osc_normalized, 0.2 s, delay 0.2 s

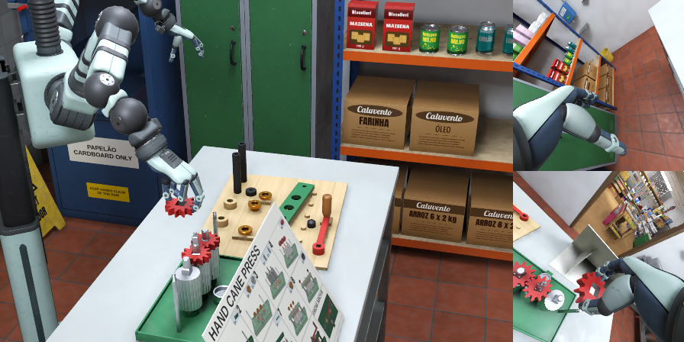R 207 -681 287, -1 1 -100, 71 -71 -1, 41, tips 13 10 105, 20 62 106, 6 64 105, -9 36 46. L 489 274 247, 0 0 -100, -100 0 0, 81, tips 13 10 103, 18 -89 104, 3 -89 105, -11 -90 102. Base. Camera -88 -1901 1013, 31 83 -47, 93 -36 -3

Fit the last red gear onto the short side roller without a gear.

[0.001, 0.001, -0.232, 0.000, 0.000, 0.000, 0.36, 0.000, 0.000, 0.000, 0.000, 0.000, 0.000, 0.000, 0.000, 0.000, 0.000, 0.000, 0.000, 0.000, 0.002, 0.000, 0.000, 0.000, 0.000, -1.00, 0.000, 0.000, 0.000, 0.000, 0.000, 0.000, 0.000, 0.000, 0.000, 0.000, 0.000, 0.000, 0.000, 0.000, 0.000]
